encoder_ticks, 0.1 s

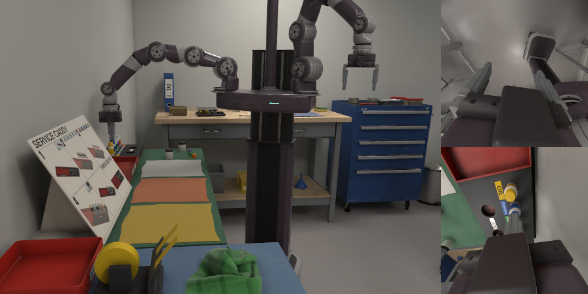R joints 60 71 0 62 0 47 -88, 327 -647 101, 0 1 -100, 46 -89 -1, 0. L joints 56 -14 24 119 0 51 -57, 202 403 355, 0 1 -100, -1 -100 -1, 94. Torso joints 845. Base. Camera 1664 392 431, -91 -34 -22, -35 94 1
2729,2861,2045,2758,2051,2582,1051,0,2690,1891,2322,3401,2044,2623,1403,94,845,0,0,2048

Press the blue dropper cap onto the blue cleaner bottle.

2730,2878,2046,2744,2051,2580,1050,0,2687,1889,2322,3402,2043,2624,1406,94,845,0,0,2048
